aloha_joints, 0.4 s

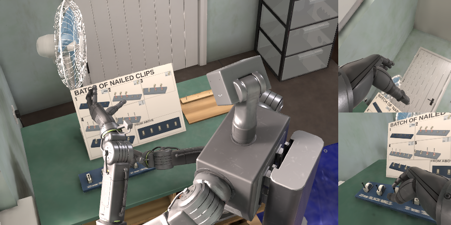R joints 11 13 -43 97 -29 -51 114, 541 -20 73, 53 56 -64, 77 -63 8, 9, tips 13 24 104, 12 55 105, 6 37 62, -8 34 55, -18 33 50. L joints 40 32 -25 135 29 -46 100, 484 37 525, 28 -96 -5, -89 -24 -38, 81, tips 13 10 103, 18 -89 104, 3 -89 105, -11 -90 102, -24 -88 86. Torso joints 759. Base. Camera -256 835 1550, 38 -58 -72, -86 -51 -4
[0.703, 0.563, -0.435, 2.359, 0.501, -0.811, 1.740, 1.00, 0.013, 0.010, 0.103, 0.018, -0.089, 0.104, 0.003, -0.089, 0.105, -0.011, -0.090, 0.102, -0.024, -0.088, 0.086, 0.196, 0.226, -0.750, 1.696, -0.511, -0.897, 1.985, 0.11, 0.013, 0.024, 0.104, 0.012, 0.055, 0.105, 0.006, 0.037, 0.062, -0.008, 0.034, 0.055, -0.018, 0.033, 0.050, 0.759, 0.000, 0.000, 0.000]

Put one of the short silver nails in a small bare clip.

[0.702, 0.563, -0.435, 2.361, 0.500, -0.811, 1.740, 1.00, 0.013, 0.010, 0.103, 0.018, -0.089, 0.104, 0.003, -0.089, 0.105, -0.011, -0.090, 0.102, -0.024, -0.088, 0.086, 0.199, 0.228, -0.748, 1.716, -0.494, -0.915, 1.969, 0.11, 0.013, 0.024, 0.104, 0.012, 0.054, 0.105, 0.005, 0.037, 0.062, -0.008, 0.034, 0.055, -0.018, 0.033, 0.050, 0.759, 0.000, 0.000, 0.000]
